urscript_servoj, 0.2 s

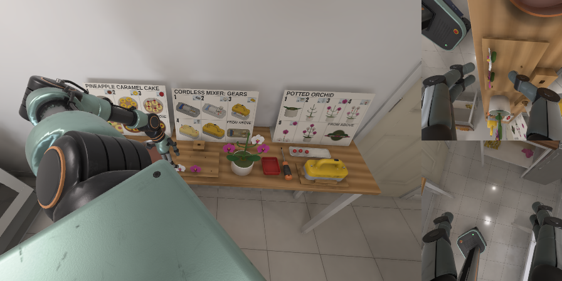R joints 43 92 120 -93 116 -42, 380 -494 640, 35 -30 -89, -45 -89 12, 126, tips 0 -75 146, 12 74 147, -12 74 147. L joints -47 78 84 115 -37 -166, 294 547 102, 20 -28 -94, 70 71 -6, 55, tips 0 36 145, 12 -35 146, -12 -36 147. Torso joints 925. Base. Head 50 50. Camera 101 60 833, 41 49 -77, 77 -64 0
servoj([0.7568, 1.6111, 2.0996, -1.6260, 2.0216, -0.7383]) # right
rq_move(0) # right
set_thumb([0.000, -0.075, 0.146]) # right
set_index([0.012, 0.074, 0.147]) # right
set_middle([-0.012, 0.074, 0.147]) # right
servoj([-0.8187, 1.3662, 1.4690, 2.0138, -0.6412, -2.9041]) # left
rq_move(144) # left
set_thumb([0.000, 0.036, 0.145]) # left
set_index([0.012, -0.035, 0.146]) # left
set_middle([-0.012, -0.036, 0.147]) # left
set_torso([0.925])
set_base([0.000, 0.000, 0.0000])
set_head([0.8771, 0.8716])

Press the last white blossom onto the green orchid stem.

servoj([-0.8238, 1.3703, 1.4747, 2.0152, -0.6351, -2.8999]) # left
set_thumb([0.000, 0.037, 0.145]) # left
set_index([0.012, -0.036, 0.146]) # left
set_base([0.000, 0.000, -0.0003])
set_head([0.8746, 0.8714])
